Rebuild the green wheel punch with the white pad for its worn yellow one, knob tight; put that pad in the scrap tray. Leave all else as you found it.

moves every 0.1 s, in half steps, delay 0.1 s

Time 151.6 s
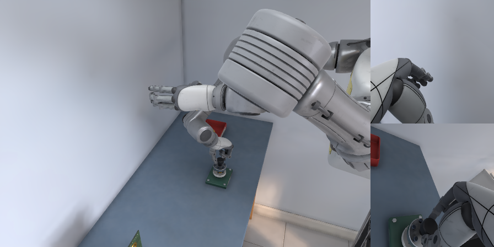C534 R532703484500600501592500540015t515529634i517572636m507547572r489544563e563600507 L490588431453524585588504547104t509510633i525388635m507387635r489387631e529530333

R504500502498610501500t502522493m500501497r500501498
R504500502498610501500t502522493
R504500502498612501500t502522493m500501498r500501499
R504500502498612501500t502522493r500501499
R504500502498612501500t502522493
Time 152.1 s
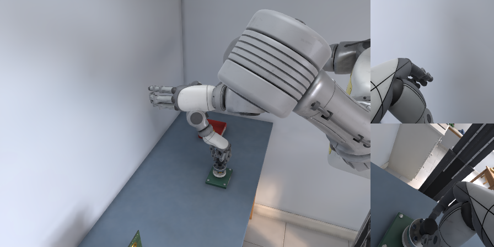C534 R532703484500600501584500446016t515528634i517572635m507548568r489546561e573609522 L490588431453524585588504547104t509510633i525388635m507387635r489387631e529530333

R504500502498610501500t502523493
R504500502498612501500t503522493
R503500500498612501500t503522493e572494573
R504498502498612501500t503523493
R506500501500612503500t503523493
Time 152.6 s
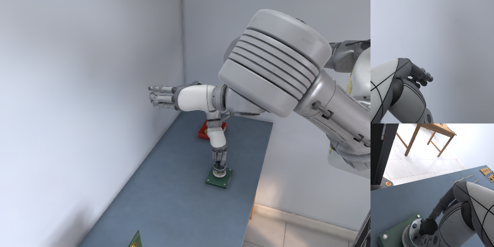C534 R532703484501600501503501400016t515528634i517572635m507548568r489546560e590610543 L490588432453524585588504547104t509510633i525388635m507387635r489387631e529530333

R504500499500612503500t503522493
R505500496500610503500t503523494
R504500492498610501500t503523494
R502496493497610502500t503523494e399380419 Le498498504
R502496496498610501500t503524493i502479493e427438430 Le498500504
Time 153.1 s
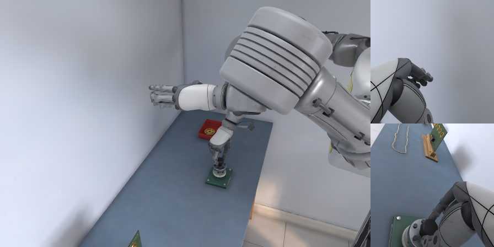C534 R532703484500600499419500442017t515526634i517570635m507548568r489546560e589591546 L490588432453525585588504547104t509510633i525388635m507387635r489387631e529530333

R504498499503612500500t503525493i502481494e466506466
R506498501504612499500t504526493e495558494
R507500499504610499500e516604508 Le498498507
R507500499503610500500t504527492
R507500499503610500500t504526492
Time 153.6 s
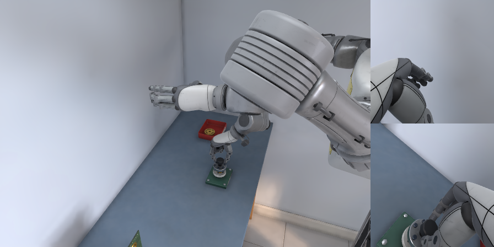C534 R532703484500600499406501535016t515527634i516571636m507548567r489546560e582593539 L490587432453524585588504547104t509510633i525388635m507387635r489387631e530531332

R506500498503600500500t503525493i503479493
R505500496504588499500t503524493e477550457
R505498496503556500500t503524493i504478493
R505498496502524499500t503524493
Rt503524493
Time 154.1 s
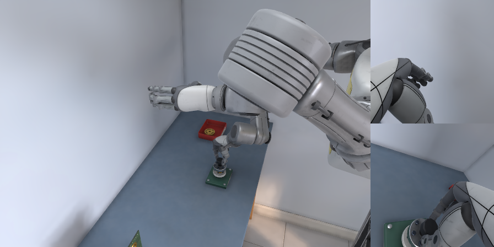C534 R532703484500600500452500588016t515528634i516572636m507548567r489546560e579609531 L490588431453524585588504547104t509510633i525388635m507387635r489387631e529530333

Rt503523493i503477492
R503500498t502520495i502480494
R503498498501486502500t501509498i501492498
R503498498500470500500t500499500i501500500
R503498498500438500500i501500500e514468527
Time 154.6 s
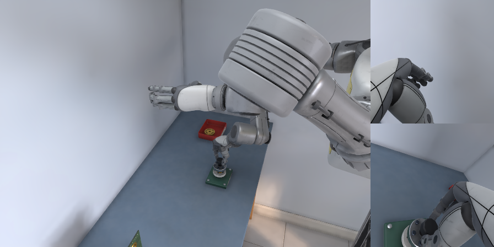C534 R532703484500600500448500585017t515528634i516573636m507548567r489546560e579609531 L490588431453524585588504547104t509510633i525388635m507387635r489387631e529530333

R502498499498408501500t500499500i501500500e522450541
R504498502498392501500t500499500
R506498501500386500500t499498500i500502500e539446553
R506496501498386501500t499495500i500506500m500499503r500499502e540450548
R506496501497384500500t499495500m500499506r500499506
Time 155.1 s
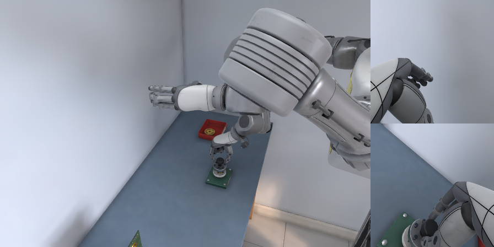C534 R532703484500600501402500519021t514525634i517575636m507548567r489546560e584598540 L490588432453524585588504547104t509510633i525388635m507387635r489387631e529530333

R504498502497384500500t500497500m500499506r500497507
R504498502497384500500t500501500i499501500m500500507r500498507
R505498503499386498500t500501500m500500506r500499505
R504498505499386498500t500501500m500500505r500500504
R502498503497386500500
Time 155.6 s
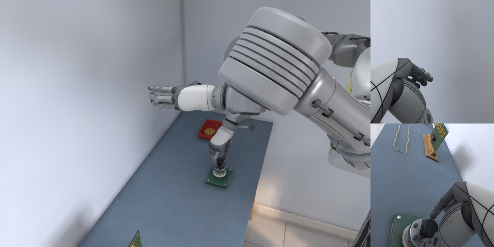C534 R532703484500600501432501427025t514522634i516580636m507547578r489543570e592593548 L490588432453525585588504547104t509510633i525388635m507387635r489387631e529530333

R501498502497386500500i500499499m500500502e472538471
R503498500499386498500
R502496499499386498500
R502496499500386500500
R499496498502386499500
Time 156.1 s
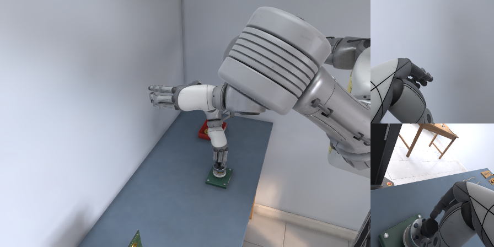C534 R533703484499600499525500403025t514522634i516579635m507547580r489543571e584600540 L490588432453525585588504547104t509510633i525388635m507387635r489387631e529530333

R500496497502384499500
R500496497502384499500
R502498499502386499500
R502498499502386499500e456506415
R503498500503386500500e466504430
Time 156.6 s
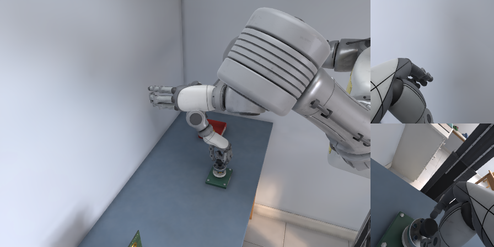C534 R532703484500600499595500469025t514522634i516579635m507547580r489543571e569601519 L490588431453524585588504547104t509510633i525388635m507387635r489387631e529530333

R503498500503384500500
R502496499503384500500e474474444
R502496499503386500500e481474459
R500498497503396500500
R502500499502410499500e492478483
